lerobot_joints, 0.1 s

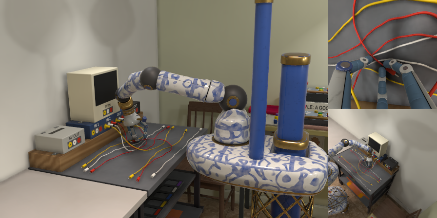R joints -13 73 -53 68 39 67 -80, 580 -185 17, -21 -21 -96, 67 68 -29, 22, tips 0 -34 147, 10 6 147, -10 6 147. Torso joints 544. Base. Camera -210 1329 608, 38 -89 -25, -92 -39 -2
{"j1.pos": -13.0, "j2.pos": 73.4, "j3.pos": -52.9, "j4.pos": 67.8, "j5.pos": 39.1, "j6.pos": 66.6, "j7.pos": -79.7, "grip.pos": 16, "thumb_x.pos": 0.0, "thumb_y.pos": -34.3, "thumb_z.pos": 146.8, "index_x.pos": 9.6, "index_y.pos": 5.8, "index_z.pos": 146.8, "middle_x.pos": -10.1, "middle_y.pos": 5.6, "middle_z.pos": 147.3, "t1.pos": 543.5, "forward.pos": 0.0, "left.pos": 0.0, "turn_left.pos": 0.0}

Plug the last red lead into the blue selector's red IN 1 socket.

{"j1.pos": -12.9, "j2.pos": 73.5, "j3.pos": -52.9, "j4.pos": 67.9, "j5.pos": 39.1, "j6.pos": 66.5, "j7.pos": -79.7, "grip.pos": 2, "thumb_x.pos": 0.0, "thumb_y.pos": -34.0, "thumb_z.pos": 146.2, "index_x.pos": -4.4, "index_y.pos": -2.2, "index_z.pos": 138.9, "middle_x.pos": 2.6, "middle_y.pos": -1.3, "middle_z.pos": 139.0, "t1.pos": 543.4, "forward.pos": 0.0, "left.pos": -0.2, "turn_left.pos": 0.0}
